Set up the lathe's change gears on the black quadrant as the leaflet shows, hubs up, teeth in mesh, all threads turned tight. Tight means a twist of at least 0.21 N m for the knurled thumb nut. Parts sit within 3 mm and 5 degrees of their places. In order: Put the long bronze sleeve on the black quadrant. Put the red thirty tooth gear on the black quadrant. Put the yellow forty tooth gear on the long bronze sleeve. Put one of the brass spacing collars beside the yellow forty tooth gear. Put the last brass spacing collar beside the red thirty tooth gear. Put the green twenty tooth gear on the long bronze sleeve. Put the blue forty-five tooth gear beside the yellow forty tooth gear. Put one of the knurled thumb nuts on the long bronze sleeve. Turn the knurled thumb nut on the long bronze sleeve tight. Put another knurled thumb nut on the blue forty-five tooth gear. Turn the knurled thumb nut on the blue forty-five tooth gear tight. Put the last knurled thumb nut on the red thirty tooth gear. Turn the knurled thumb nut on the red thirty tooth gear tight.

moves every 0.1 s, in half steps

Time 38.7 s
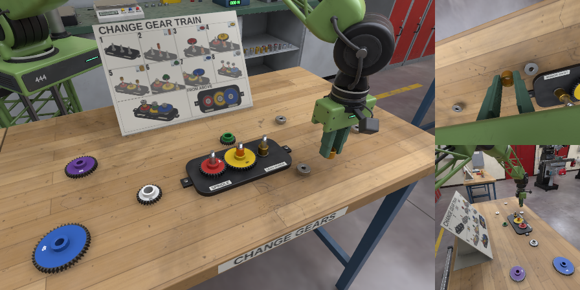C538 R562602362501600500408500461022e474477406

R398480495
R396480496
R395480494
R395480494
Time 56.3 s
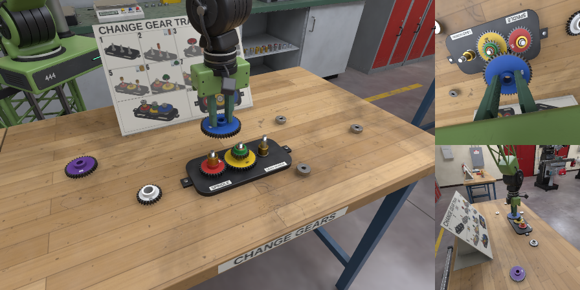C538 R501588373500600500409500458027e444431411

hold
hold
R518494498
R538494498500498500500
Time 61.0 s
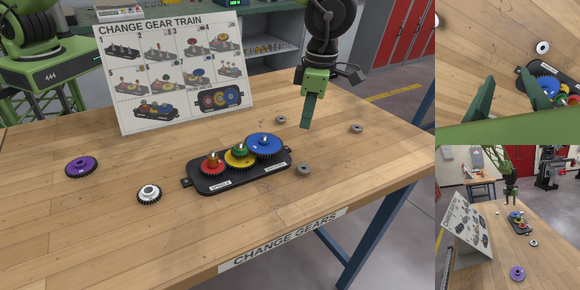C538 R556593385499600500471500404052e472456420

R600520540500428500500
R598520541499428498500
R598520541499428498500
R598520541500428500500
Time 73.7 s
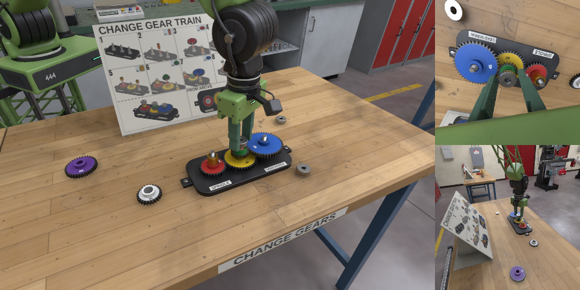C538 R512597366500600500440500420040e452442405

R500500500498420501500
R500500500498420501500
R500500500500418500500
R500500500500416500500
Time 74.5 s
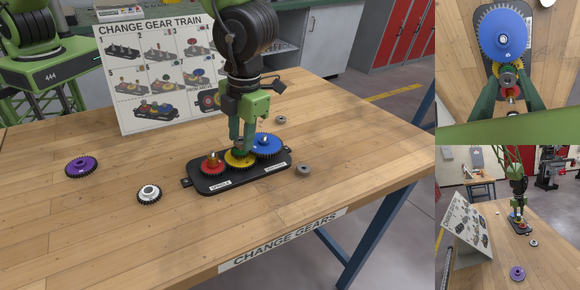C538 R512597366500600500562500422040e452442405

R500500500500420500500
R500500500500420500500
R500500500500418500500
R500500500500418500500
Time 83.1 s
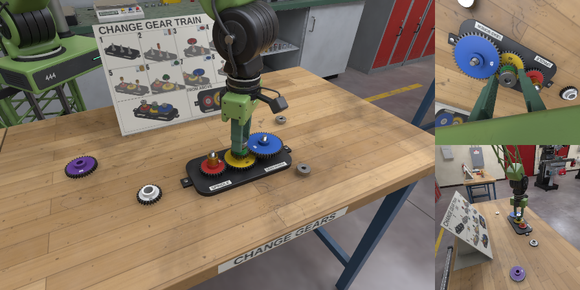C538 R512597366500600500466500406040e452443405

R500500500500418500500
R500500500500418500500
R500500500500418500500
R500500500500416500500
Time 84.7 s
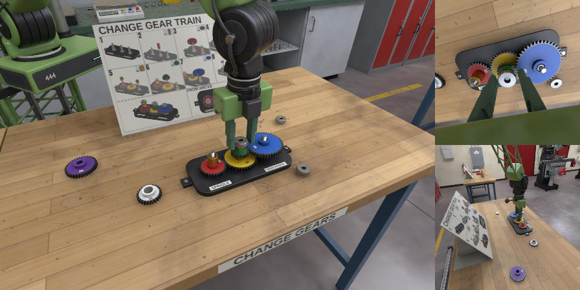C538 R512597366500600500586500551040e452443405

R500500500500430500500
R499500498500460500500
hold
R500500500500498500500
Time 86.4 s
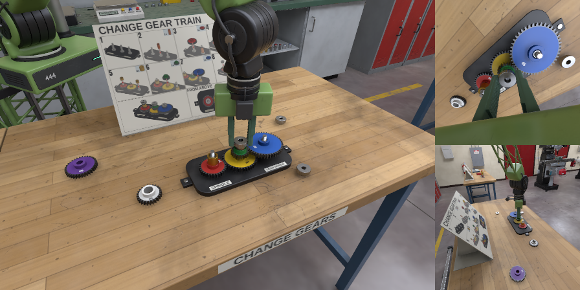C538 R512597365500600500600500495030e452443405

R500500500500582500500
R500500500500582500500
R502500499500580500500
R503500501500582500500
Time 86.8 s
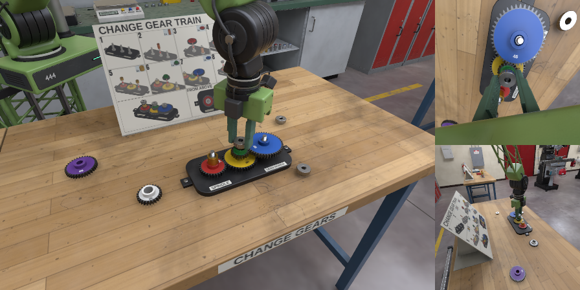C538 R512597365500600500579500439030e452443405

R503500501500584500500
R503500501500584500500
R502500499500584500500
R502500499500584500500
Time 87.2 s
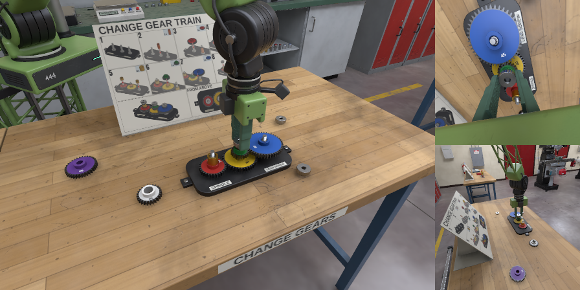C538 R512597366499600500528500404030e452443405

R503500501500582500500
R503500501499582498500
R503500501499582498500
R502500499500580500500
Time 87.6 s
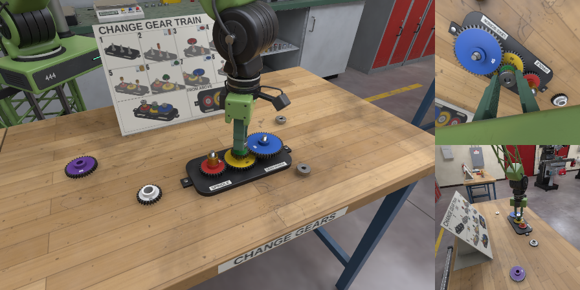C538 R512597366500600500468500405030e452443405

R502500499500580500500
R502500499499580498500
R503500501499580498500
R503500501500582500500
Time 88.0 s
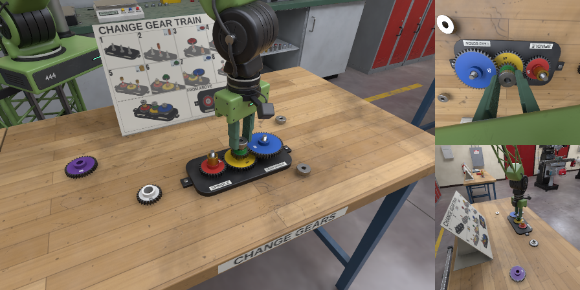C538 R512597366500600500420500440030e452443405

R502500499500582500500
R502500499499580498500
R502500499499580498500
R502500499500582500500
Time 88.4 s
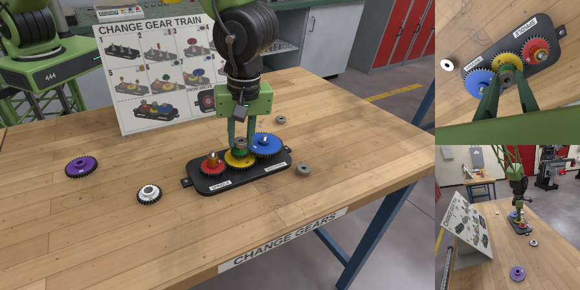C538 R512597366500600500400500496030e452443405

R502500499500582500500
R502500499499580498500
R502500499499580498500
R502500499500580500500
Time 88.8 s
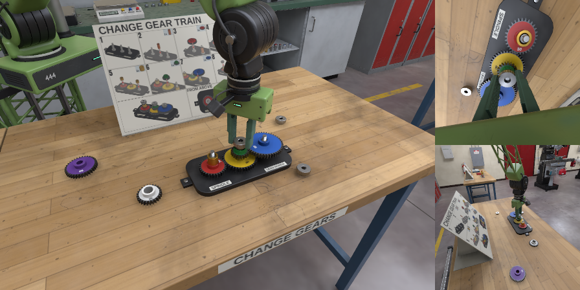C538 R512597366500600500412500547030e452443405

R502500499500582500500
R502500499499582498500
R502500499499580498500
R502500499500580500500
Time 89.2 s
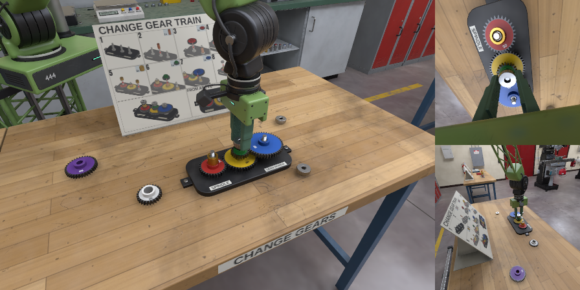C538 R512597366500600500461500592030e452443405

R502500499500580500500
R502500499499582498500
R502500499499582498500
R500500500500570500510
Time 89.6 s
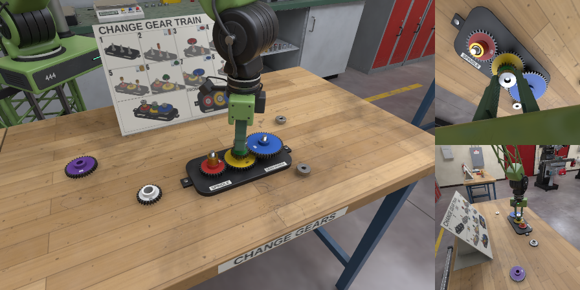C538 R512597366500600500513500599030e452443405

R500500500500540500500
hold
hold
hold
hold
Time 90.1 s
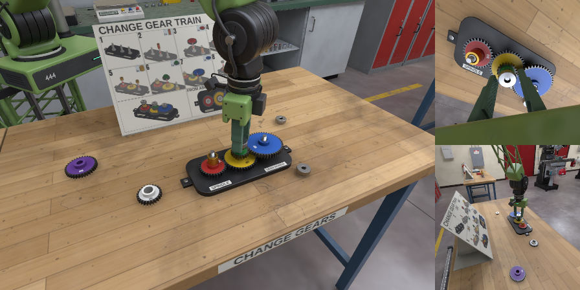C538 R512597366500600500537500593040e452443405

R500500500500468500500
R500500500500434500500
R500500500500420500500
R500500500500418500500
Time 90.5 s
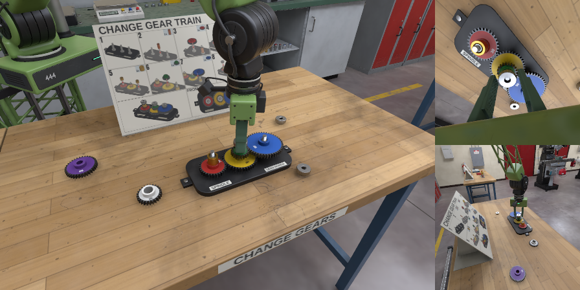C538 R512597366500600500499500600040e452443405

R500500500500418500500
R500500500500420500500
R500500500500420500500
R500500500500420500500
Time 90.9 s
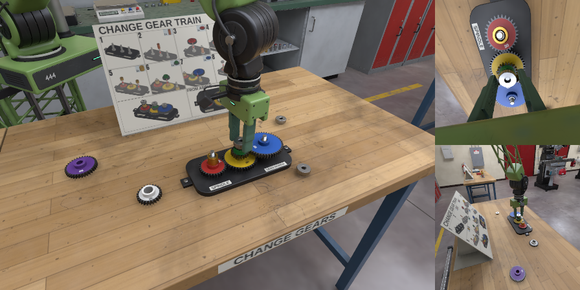C538 R512597366500600500443500582040e452443405

R500500500500420500500
R500500500500420500500
R500500500500418500500
R500500500500418500500
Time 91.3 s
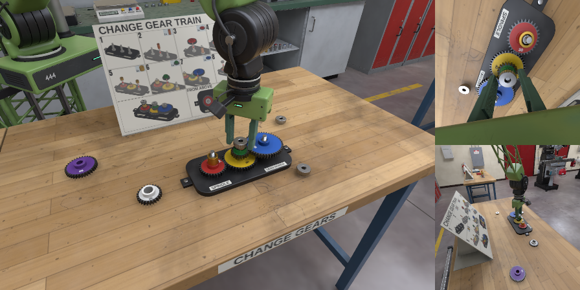C538 R512597366500600500406500535040e452443405

R500500500500420500500
R500500500500420500500
R500500500500420500500
R500500500500420500500
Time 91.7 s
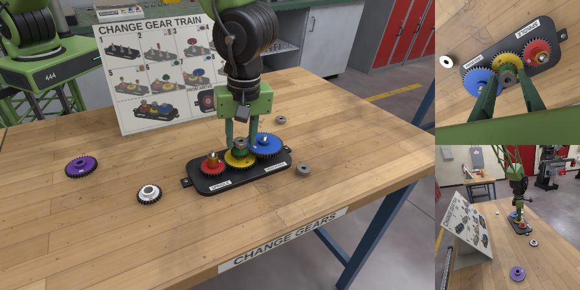C538 R512597366500600500403500475040e452443405

R500500500500420500500
R500500500500418500500
R500500500500418500500
R500500500500420500500
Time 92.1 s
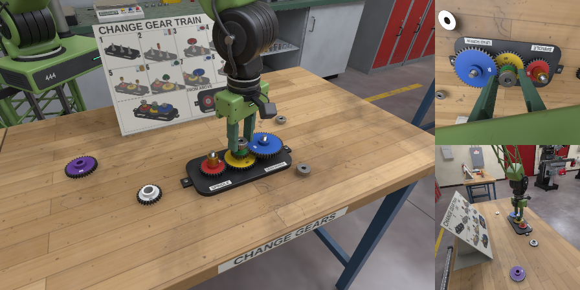C538 R512597366500600500434500425040e452443405

R500500500500420500500
R500500500500420500500
R500500500500420500500
R500500500500418500500
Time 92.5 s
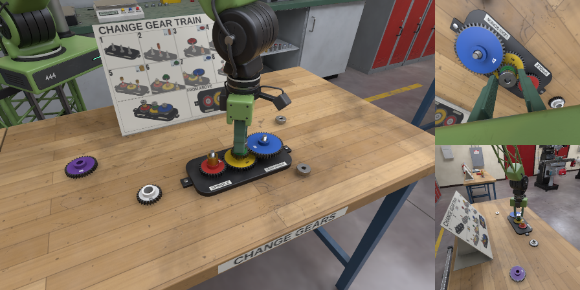C538 R512597366500600500488500401040e452443405

R500500500500416500500
R500500500498416501500
R500500500498416501500
R500500500500416500500
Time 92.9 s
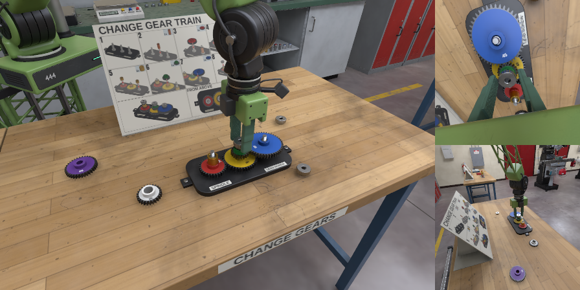C538 R512597366500600500549500413040e452443405

R500500500500418500500
R500500500500418500500
R501500502500418500500
R500500500500420500500
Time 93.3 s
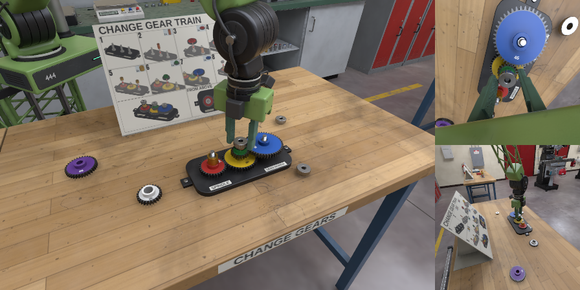C538 R512597366500600500590500457040e452443405

R500500500500420500500
R500500500500420500500
R500500500500420500500
R500500500500420500500
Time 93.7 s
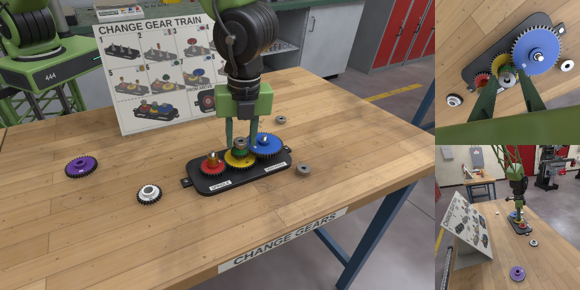C538 R512597366500600500599500515040e452443405

R500500500500420500500
R500500500500418500500
R500500500500428500500
R500500500500460500500
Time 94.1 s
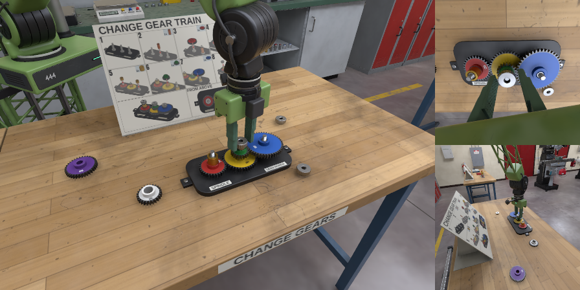C538 R512597366500600500574500567040e452443405

R500500500500488500500
hold
R500500500500500500460
hold
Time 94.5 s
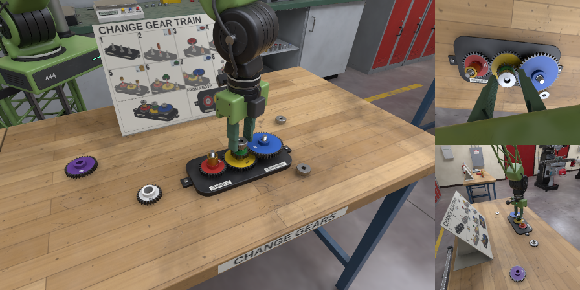C538 R512597366500600500570500571038e452443405

hold
hold
hold
hold
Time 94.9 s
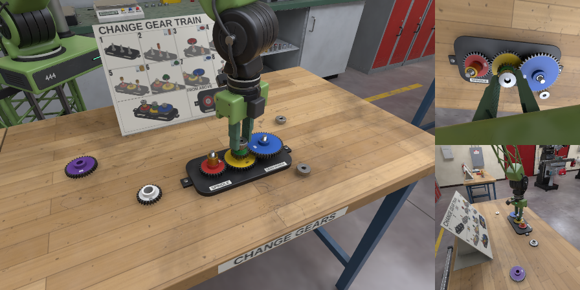C538 R512597366500600500570500571030e452443405

R500500500500534500500
R500500500500568500500
R500500500500580500500
R501500502500580500500
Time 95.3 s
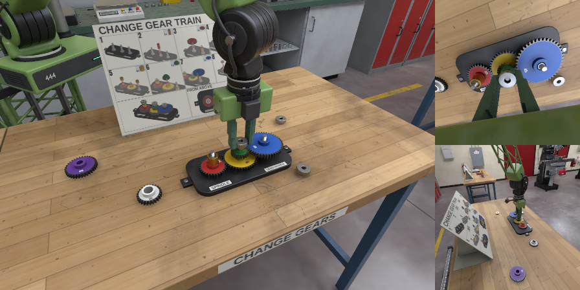C538 R512597365500600500595500532030e452443405

R501500502500582500500
R500500500500582500500
R500500500500580500500
R502500499500580500500
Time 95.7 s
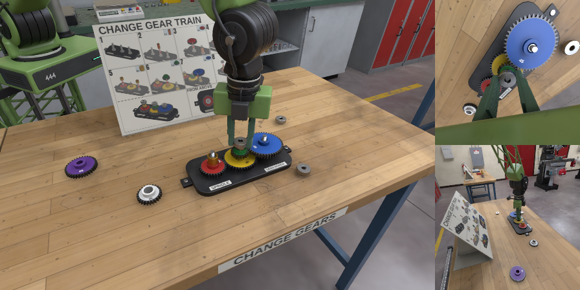C538 R512597365500600500598500480030e452443405

R503500501500580500500
R503500501500582500500
R503500501500582500500
R502500499500582500500
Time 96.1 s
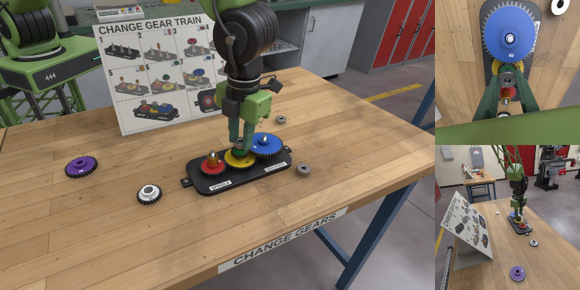C538 R512597366500600500563500422030e453443405

R502500499500584500500
R502500499500584500500
R503500501500584500500
R503500501499584498500
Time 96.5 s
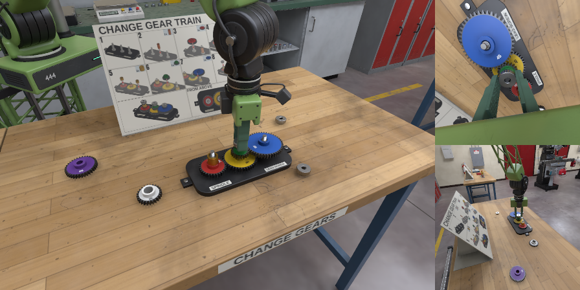C538 R512598366499600500505500400030e453443405

R503500501499582498500
R502500499500580500500
R502500499500580500500
R502500499500582500500
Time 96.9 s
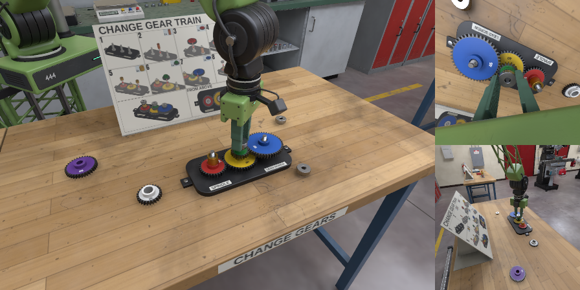C538 R512598366499600500448500415030e453443405

R503500501499582498500
R503500501499580498500
R502500499500580500500
R502500499500582500500
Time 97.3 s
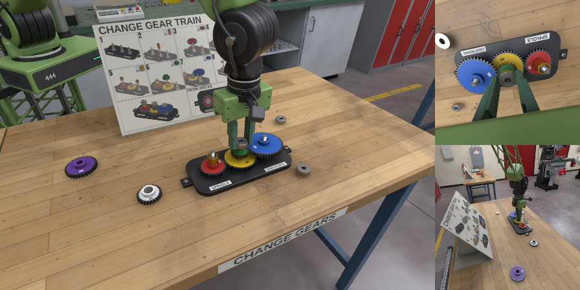C538 R512598366500600500409500460030e453443405

R502500499500582500500
R502500499499580498500
R502500499499580498500
R502500499500580500500
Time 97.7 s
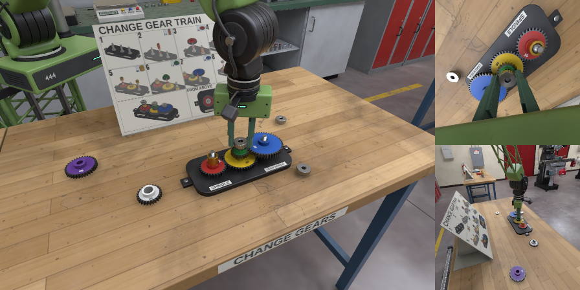C538 R512598366500600500402500519030e453443405

R503500501500582500500
R502500499500582500500
R502500499499580498500
R502500499499580498500
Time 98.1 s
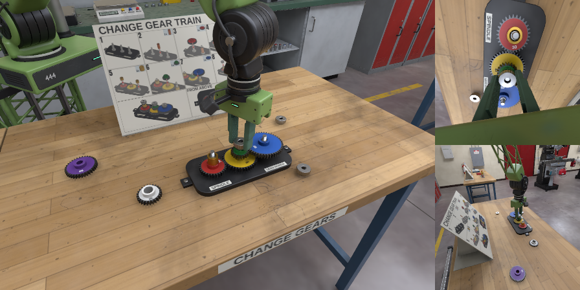C538 R512598366500600500430500571030e453443405

R502500499500582500500
R502500499500582500500
R502500499499580498500
R502500499499580498500
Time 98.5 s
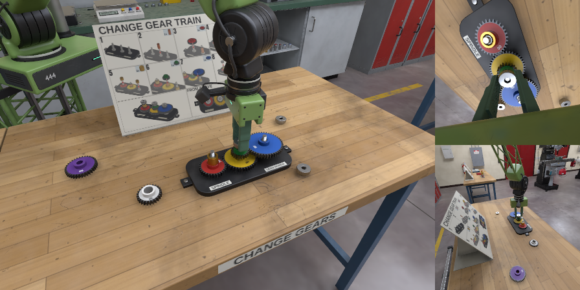C538 R512598366500600500475500597030e453443405

R502500499500580500500
R502500499500582500500
R502500499500572500510
R502500499499540498500
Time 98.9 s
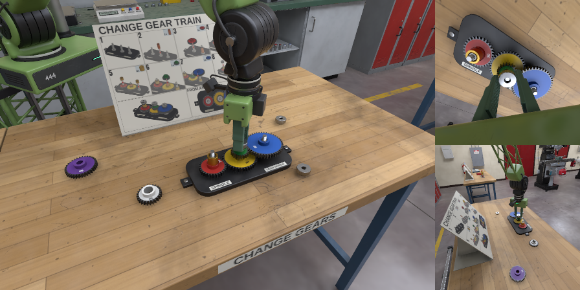C538 R512598366500600500532500595030e453443405

R500500500499512498500
R498498501500502500500
hold
hold
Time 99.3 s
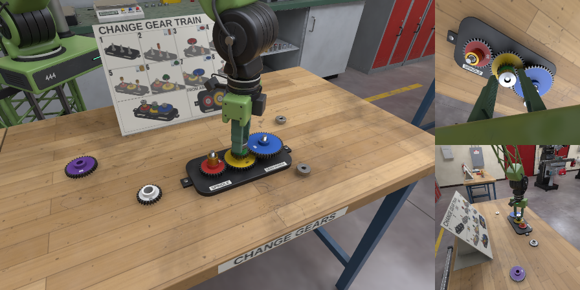C538 R512597365500600500538500593040e452443405

R500500500500464500500
R500500500500430500500
R500500500500418500500
R500500500500418500500
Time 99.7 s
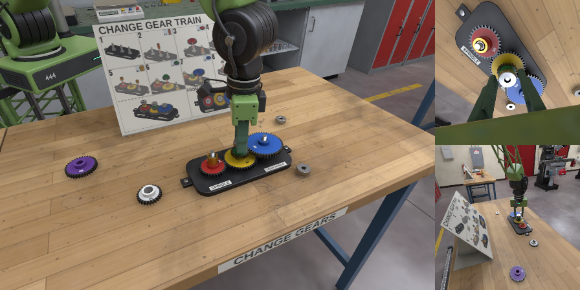C538 R512597365500600500498500600040e452443405

R500500500500418500500
R500500500500416500500
R500500500500416500500
R500500500500418500500
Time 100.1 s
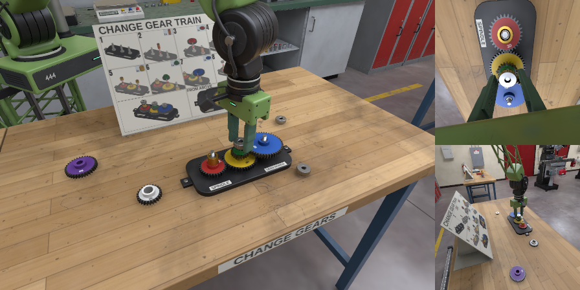C538 R512597365500600500440500580040e452443405

R500500500500418500500
R500500500500418500500
R500500500500418500500
R500500500500416500500
